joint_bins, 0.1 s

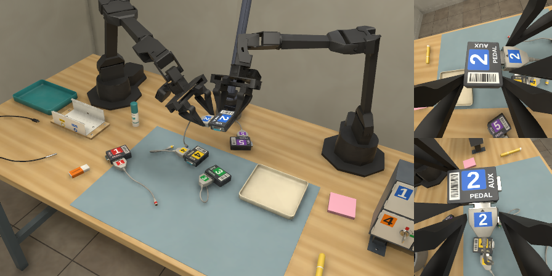R joints 53 19 77 -153 -53 -33, 336 23 207, 3 65 -76, 97 -20 -13, 47. L joints 72 12 81 146 -80 57, 305 81 222, 57 5 -82, -26 -94 -24, 49. Camera 1156 304 828, -74 -25 -62, -35 94 4

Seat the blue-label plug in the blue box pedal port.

125 118 134 128 125 128 182 128 128 128 128 128 128 151
